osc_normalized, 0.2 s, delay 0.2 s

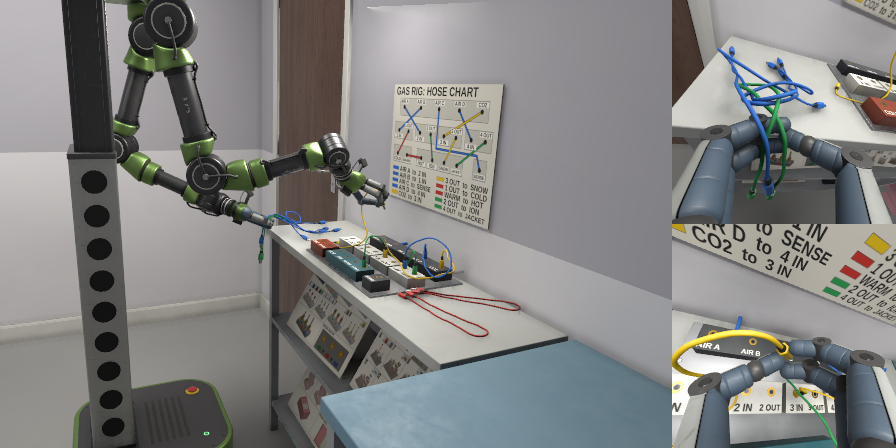R 651 -309 1021, 79 -21 -58, 9 -89 45, 0, tips 0 -8 129, 12 13 131, -12 2 128. L 427 39 890, 90 -17 -40, -10 -98 19, 0, tips 0 4 129, 12 -2 131, -12 -3 130. Base. Camera -108 -1627 1334, 41 88 -24, 91 -41 3

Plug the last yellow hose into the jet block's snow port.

[-0.253, -0.117, -0.049, 0.201, 0.012, -0.133, 1.00, 0.000, 0.000, 0.000, 0.000, -0.006, -0.006, 0.000, 0.000, 0.000, 0.000, 0.000, 0.000, 0.000, 0.000, 0.000, 1.00, 0.000, 0.000, 0.000, 0.000, 0.000, 0.000, 0.000, 0.000, 0.000, 0.000, 0.000, 0.000]
